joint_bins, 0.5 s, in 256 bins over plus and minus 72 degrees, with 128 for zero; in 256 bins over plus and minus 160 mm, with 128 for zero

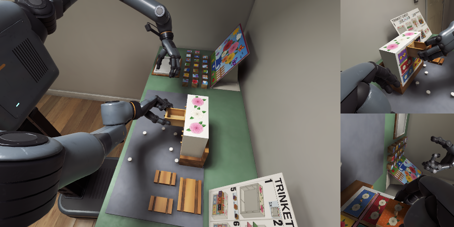R joints 91 39 -123 115 -19 -54 59, 529 56 202, 87 -10 -48, 9 100 -3, 49, tips 17 14 124, 27 80 125, 6 79 125, -14 42 57. L joints 60 95 -73 105 140 -48 -32, 502 302 240, -27 -32 -91, -76 65 0, 74, tips 17 -2 123, 28 -92 125, 6 -92 125, -13 -40 66. Torso joints 748. Base. Camera 547 -357 719, -1 64 -77, 100 4 2

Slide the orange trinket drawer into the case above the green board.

128 128 128 126 128 130 128 90 128 128 128 128 128 128 128 128 128 128 128 128 128 128 128 128 128 128 128 197 128 128 128 128 128 128 128 128 128 128 128 128 128 128 128 128
